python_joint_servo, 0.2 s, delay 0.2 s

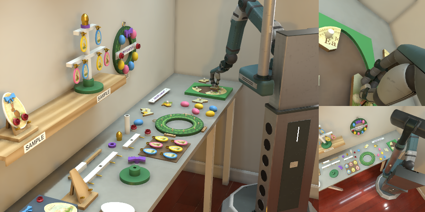R joints -11 52 117 -28 -5, 564 111 42, 5 -4 -100, 97 26 3, 4, tips 15 36 124, 24 56 126, 7 55 125. Torso joints 682. Base. Camera -1917 1357 1046, 87 -31 -39, -33 -94 1
arm.servo_j([-0.194, 0.901, 2.040, -0.481, -0.082])
arm.gripper.move(0.004)
arm.move_thumb(0.015, 0.036, 0.124)
arm.move_index(0.024, 0.056, 0.126)
arm.move_middle(0.007, 0.055, 0.125)
torso.move(0.682)
base.move(0.000, 0.000, 0.000)

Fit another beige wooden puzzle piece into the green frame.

arm.servo_j([-0.184, 0.915, 2.039, -0.493, -0.090])
arm.gripper.move(0.000)
arm.move_thumb(0.015, 0.041, 0.123)
arm.move_index(0.023, 0.054, 0.125)
arm.move_middle(0.007, 0.053, 0.125)
